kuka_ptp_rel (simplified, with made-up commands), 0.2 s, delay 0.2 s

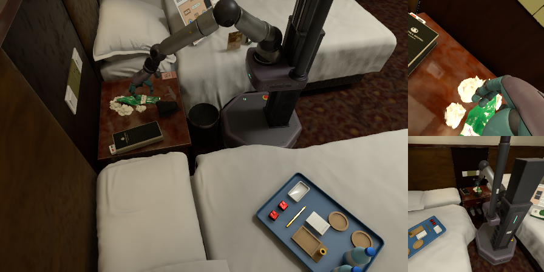R joints -28 53 -33 80 -117 -25 132, 702 114 659, 0 0 -100, 98 20 0, 62, tips 15 8 125, 23 85 125, 7 85 125, -10 40 66, -21 39 59. Torso joints 433. Base. Camera 476 1063 1546, -5 -59 -80, -100 9 -1

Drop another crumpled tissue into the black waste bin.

PTP_REL {A1 -0.04, A2 0.16, A3 -0.09, A4 -0.21, A5 -0.04, A6 -0.06, A7 0.19}
GRIP(61.6)
